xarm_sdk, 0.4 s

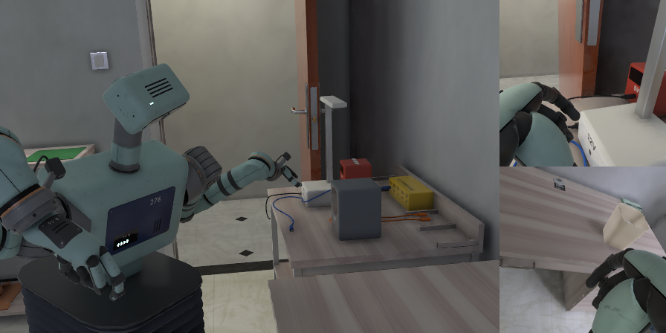R 507 -334 274, -14 24 -96, 98 14 -10, 37, tips 13 5 95, 12 73 96, 5 37 62. L 132 669 90, 50 59 -64, 70 -70 -10, 38, tips 13 -5 95, 13 -74 96, 5 -36 62. Base. Camera 1031 -632 574, -63 73 -26, 77 64 -6
right.set_servo_cartesian([507.1, -334.4, 273.7, -173.8, -14.9, 96.6])
right.set_gripper_position(394)
right.move_thumb(12.5, 4.9, 95.1)
right.move_index(12.2, 73.3, 95.9)
right.move_middle(4.7, 36.5, 62.3)
left.set_servo_cartesian([132.2, 668.6, 90.2, -170.9, -49.6, 38.0])
left.set_gripper_position(398)
left.move_thumb(12.5, -4.7, 95.3)
left.move_index(12.7, -73.9, 96.3)
left.move_middle(5.2, -36.2, 62.1)
base.move(0.0, 0.0, 0.0)

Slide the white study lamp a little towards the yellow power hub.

right.set_servo_cartesian([506.8, -335.3, 273.2, -173.8, -14.9, 96.6])
right.set_gripper_position(397)
right.move_thumb(12.7, 4.9, 95.0)
right.move_index(12.3, 73.4, 95.9)
right.move_middle(5.0, 36.6, 62.7)
left.set_servo_cartesian([82.0, 669.6, 47.3, -177.4, -53.0, 41.7])
left.set_gripper_position(396)
left.move_thumb(13.0, -5.1, 95.7)
left.move_middle(5.2, -36.2, 62.0)
base.move(0.1, 0.1, 0.0)
